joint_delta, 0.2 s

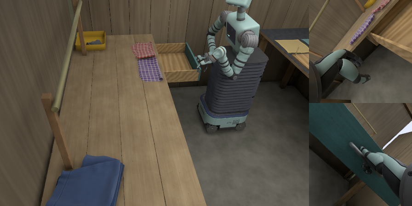R joints 18 43 -76 120 -33 -95 127, 350 -136 671, 59 0 -80, 80 0 59, 0, tips 52 82 66, 19 39 65, 4 37 65. L joints 19 0 12 143 53 -134 46, 428 253 846, 11 0 -99, -99 -2 -11, 36, tips 13 -15 104, 18 -64 105, 3 -64 105. Torso joints 170. Base. Camera 1062 1789 1893, -13 -74 -66, -99 14 4

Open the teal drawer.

R500496497490491497504500t501498501i500526523m500529528 L501500500498499501500499t500500500m500499500 B500500500
